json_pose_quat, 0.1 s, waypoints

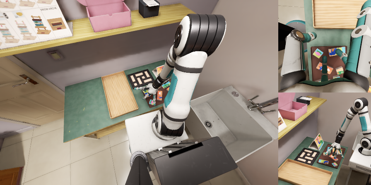R 380 -5 190, 7 42 -90, 68 -68 -27, 75, tips 0 -48 147, 111 -36 131, 26 36 147, -26 36 147, -111 -36 131. Base. Camera 6 168 938, 48 -14 -87, -27 -96 0
{"arm": {"position": [0.380, -0.005, 0.190], "rotation": [0.190, -0.910, -0.350, -0.113], "gripper": 0.075, "thumb": [0.000, -0.048, 0.147], "index": [0.111, -0.036, 0.131], "middle": [0.026, 0.036, 0.147], "ring": [-0.026, 0.036, 0.147], "little": [-0.111, -0.036, 0.131]}, "base": [0.000, 0.000, 0.000]}

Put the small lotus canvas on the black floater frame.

{"arm": {"position": [0.363, -0.040, 0.157], "rotation": [0.105, -0.917, -0.381, -0.060], "gripper": 0.071, "thumb": [0.000, -0.046, 0.147], "index": [0.111, -0.037, 0.131], "middle": [0.025, 0.035, 0.147], "ring": [-0.025, 0.035, 0.146], "little": [-0.111, -0.037, 0.131]}, "base": [0.000, -0.001, 0.000]}
